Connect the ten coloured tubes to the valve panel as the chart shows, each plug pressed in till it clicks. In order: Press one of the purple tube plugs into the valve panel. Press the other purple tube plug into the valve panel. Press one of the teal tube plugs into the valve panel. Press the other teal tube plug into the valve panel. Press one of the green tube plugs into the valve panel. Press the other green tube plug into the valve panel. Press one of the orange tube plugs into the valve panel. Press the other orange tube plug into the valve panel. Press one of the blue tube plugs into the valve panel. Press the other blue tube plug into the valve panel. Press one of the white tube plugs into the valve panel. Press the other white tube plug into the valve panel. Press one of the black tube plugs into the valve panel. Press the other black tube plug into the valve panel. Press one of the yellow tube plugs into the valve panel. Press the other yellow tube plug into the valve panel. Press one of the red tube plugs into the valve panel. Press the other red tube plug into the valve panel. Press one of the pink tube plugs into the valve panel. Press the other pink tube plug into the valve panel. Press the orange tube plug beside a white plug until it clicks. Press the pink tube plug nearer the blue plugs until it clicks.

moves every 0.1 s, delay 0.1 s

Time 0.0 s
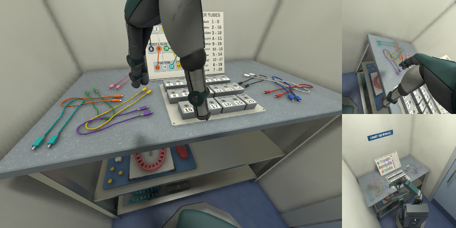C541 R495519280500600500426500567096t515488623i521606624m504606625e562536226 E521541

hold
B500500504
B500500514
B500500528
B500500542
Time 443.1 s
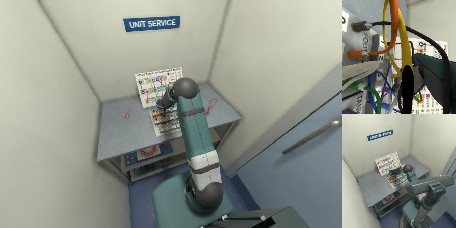C547 R482668426533579551416500554002t517534606i518556609m507545563e510560328 E481547

R507508502500501500500m500499502
R502504501t501504499
R494501498500499500500
R488499496500498500500
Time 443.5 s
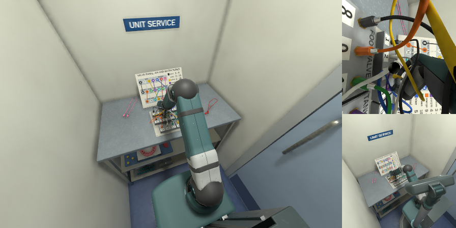C547 R483671427533579551416500555002t517534607i518556609m507544565e509562330 E481547

R488498495500498500500m500500501
R497497499
R507497503501501500500
R509498503
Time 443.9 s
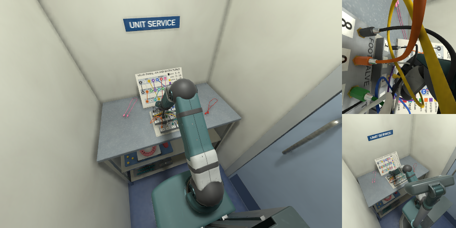C547 R480670426533579552415500553002t517534607i518556609m507544565e508561330 E481547

R504499501500501500500
hold
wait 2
R501500500
R501500500
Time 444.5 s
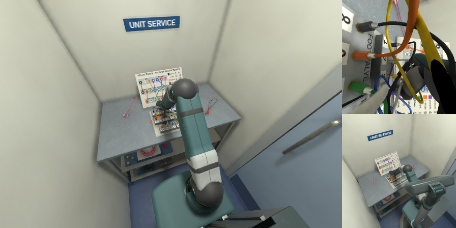C547 R482670426533579552416500554002t517534607i518556609m507544565e509561330 E481547

R502500500
hold
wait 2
R501503500501501501500
R501506500501501502500
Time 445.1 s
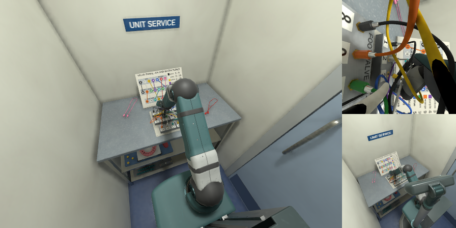C547 R482670426533579552416500554002t517534607i518556609m507544565e509561330 E481547

R501507500
R500505500
R499503499
R497502497t501504498
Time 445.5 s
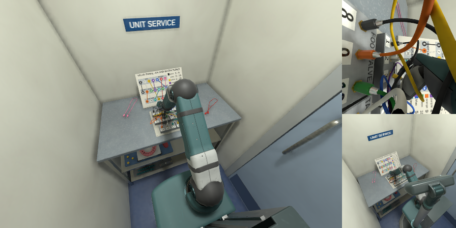C547 R482672426533579552417498555002t517534607i518556609m507544565e509562331 E481547

R496502496500499500500t501505498i501494497m500500499
R497502496t501506498m500501498
Rt501506497i501493496
Rt501507497
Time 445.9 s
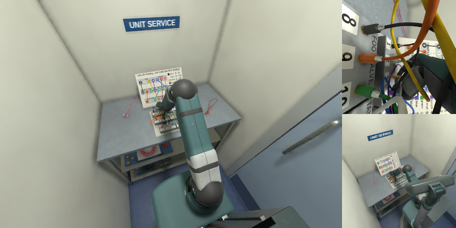C547 R481672425532579552416498554001t517534606i518556609m507544565e508562330 E481547

Ri502492495m500500499
hold
Rt502509496i502490494
R500501499501499499500t503516492i503484489m500500501
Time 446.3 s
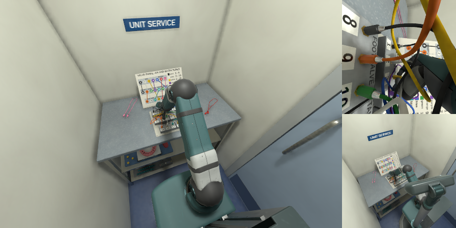C547 R481672425532579552416498554001t517535606i519557609m507545563e508562330 E481547

R499501499t504522487i505478484
R499502499501499499500
R500503499t504522486i505478483m500500499
R501505499
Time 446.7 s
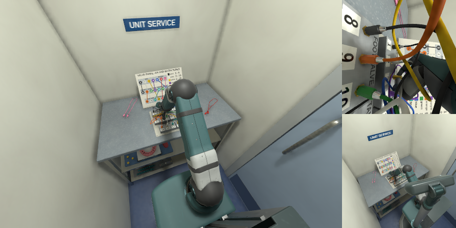C547 R481672425532578554416498553001t516535606i518556609m507545564e508562330 E481547

R501508499
R501509498
R501510498
R502511498
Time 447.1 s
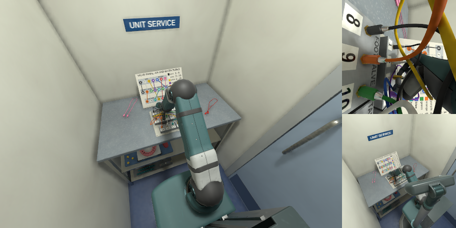C547 R481673425532578554415497553001t516535606i518557609m507545563e508563331 E481547

R502512498
R502512498
hold
hold
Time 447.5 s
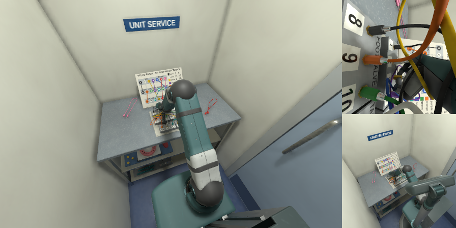C547 R480673425532578555415497553000t515536605i518557609m507545563e507563331 E481547

R502504499
R502499499
R502498499
R503499498
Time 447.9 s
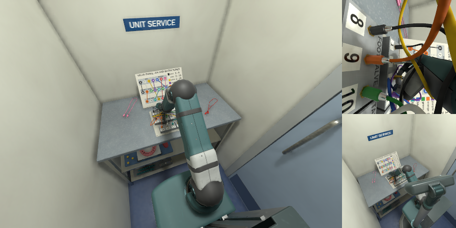C547 R481674424532578554415498553000t515536606i518557609m507545563e508563331 E481547

hold
R502501498
R502503498
R502504498
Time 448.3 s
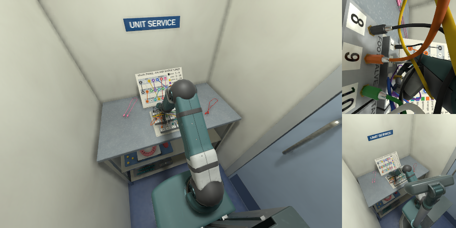C547 R481674424532578554416498553000t516536606i518557610m507545562e508563331 E481547

R502506498
R502508498
R502509498
R502510498
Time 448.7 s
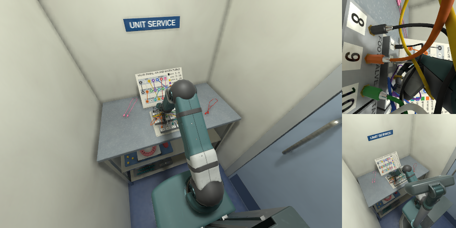C547 R481674425532578554416497554000t516536606i518557610m507545562e508563331 E481547

hold
hold
R503506498
R503502498i506477483
R503501498t504515491i504483488m500499503
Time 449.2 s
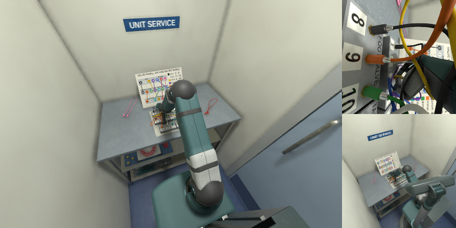C547 R481674425532578554416497554000t516536606i518557610m507545562e508563331 E481547

R503500498t502503499i501497495m500499506
Rt502494501i500507498m499499510
Rt501491502i499509498m499500510
Rt501490502i499508499m499501509
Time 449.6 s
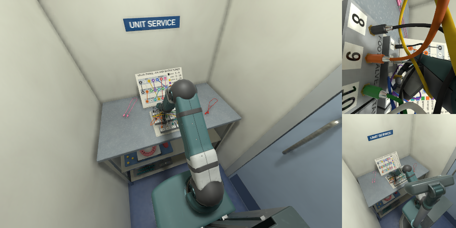C547 R482674424532578554416498554001t517536606i518559608m507543567e508563331 E481547

Rt500493500i499506499m500501505
Rt500495499m500501505
Ri500501500
Rt500503499i500498500m500500501
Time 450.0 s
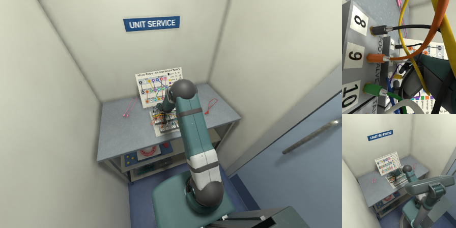C547 R482674424532578554415498553015t517526607i517568607m506543574e508562331 E481547

Rt500510497i501492498m500500498
Rt501517494i502486494m500500497
Rt502517493i503485493m500500497
Rt502510497i502491497m500500497
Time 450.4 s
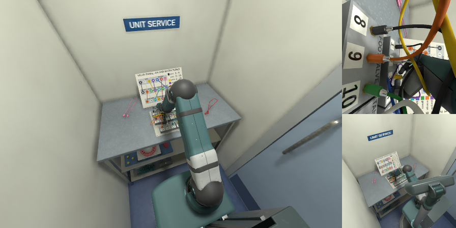C547 R482674424532578554415498553005t517533604i518562605m506543572e508562331 E481547

Rt501504500i501495499m500500497
R500500499t501500501i500498500m500500497
R496493494500499500500t500497502i499501501m500500497
R492481487500498500500t500496502i499502501
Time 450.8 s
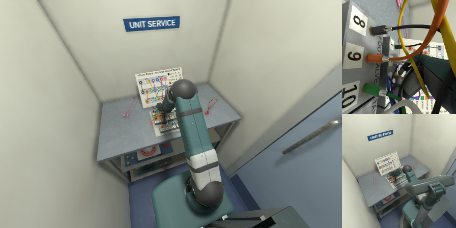C547 R482674424532578554415498553000t518537604i519561606m506543569e508562330 E481547

R491466484500498500500t499495502i499503502m501500500
R492456486500498500500t499494501i499505501m500500504
R495447492t499492502i499506501m500500506
R501441497t499493500m499500506
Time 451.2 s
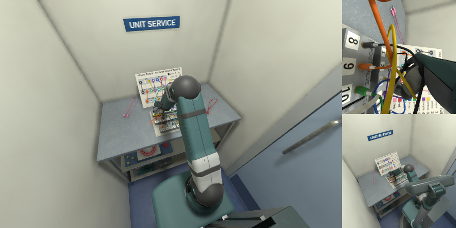C547 R478661418531578555414498551007t518532606i518563608m507543568e509553322 E481547

R515443500499503500500t499493500i499504500
R531453501498507501500i500502500
R547472503497510502500t500498500
R557489503497512502500t500501500
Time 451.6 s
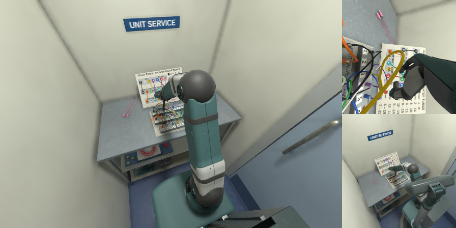C547 R484639418532579553416498554018t517524606i517569608m506543574e515543310 E481547

R563498503497514502500
R565500503497514502500
R565500504497514502500
R565500504498514502500
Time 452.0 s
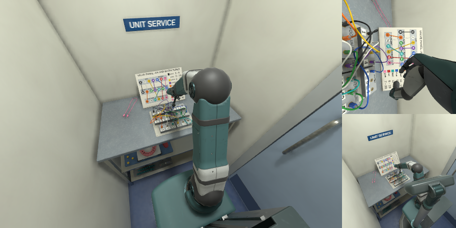C547 R508636418539582542428498569017t517524606i517569608m506543574e523541307 E481547

R566500503498515502500
R567501503497515502500
R566506503497515502500
R563513503498514502500
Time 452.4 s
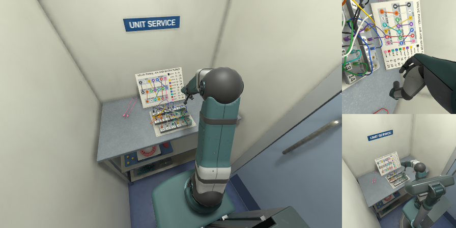C547 R534636419543585531444499583017t517525606i517569608m506543574e529541308 E481547

R556527502499512502500
R548540501499510501500
R542550501499509501500
R538552502499508501500
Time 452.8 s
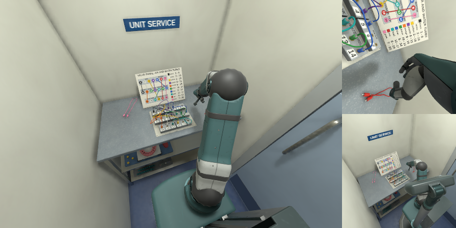C547 R556647420545587521459500591017t517525606i517569608m506543574e536546315 E481547

R534552501500507501500
R531549501500507501500
R525539500500505501500
R518527500500503500500
